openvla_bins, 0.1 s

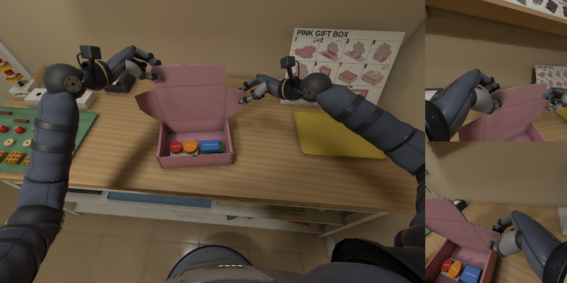R 96 -148 623, -77 41 49, -5 -81 59, 12, tips 15 31 124, 24 57 126, 6 60 125, -10 41 66, -22 40 59. L -154 -199 533, 76 15 64, 5 96 -28, 7, tips 15 -33 124, 24 -58 125, 6 -53 126, -10 -40 66, -21 -39 60. Base. Head -8 54. Camera 600, 0 -59 -81

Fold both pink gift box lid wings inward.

128 128 128 128 128 128 25 128 130 128 128 132 128 128 128 128 128 128 128 128 128 128 128 128 128 128 128 128 7 128 131 128 128 129 128 128 129 128 128 128 128 128 128 128 128 128 128 128 128
